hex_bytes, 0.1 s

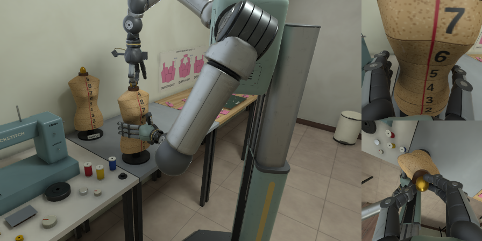R -186 289 1028, 1 100 0, 11 0 99, 18, tips 0 -17 143, 23 12 144, 0 19 146, -23 89 139. L -190 488 1018, -69 4 72, 72 0 69, 126, tips 0 76 145, 23 -74 147, 0 -74 147, -23 -74 147. Base. Camera 674, 2 41 91, 100 -5 0

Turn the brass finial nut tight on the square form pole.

8087F07FF8057FC9FBF9F8008008008008008008008008008007CB81F800800800800800800000800800800800800800800800800800800800800800800
